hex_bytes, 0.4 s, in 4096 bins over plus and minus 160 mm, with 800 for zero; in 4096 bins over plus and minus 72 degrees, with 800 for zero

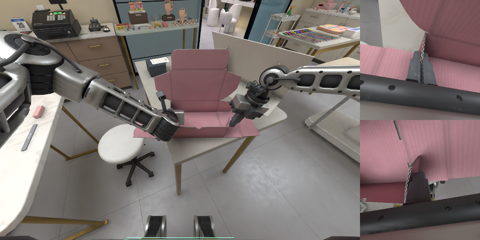R 212 385 321, -26 97 -1, 97 26 1, 0. L -42 383 390, -1 53 85, 100 0 1, 2. Base. Head 0 49. Camera 435, 0 75 66, 100 0 0

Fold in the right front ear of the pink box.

83952E8A0800800800FFF8018027FB7FF805801FFF800800800800800
